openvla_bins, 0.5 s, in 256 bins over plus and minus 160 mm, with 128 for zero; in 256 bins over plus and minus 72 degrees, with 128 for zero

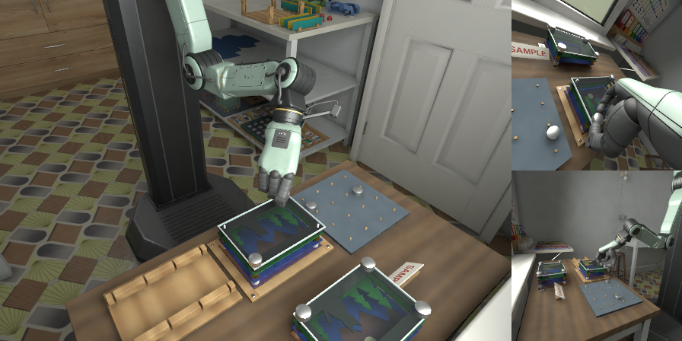R 63 59 766, -1 79 61, -30 58 -76, 12, tips 22 35 129, 24 77 131, 8 54 84, -13 51 75. Base. Camera 1304, 1 -79 -61

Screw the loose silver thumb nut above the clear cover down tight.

128 128 128 128 128 128 14 115 132 128 140 123 128 128 128 128 128 128 128 128 128 128
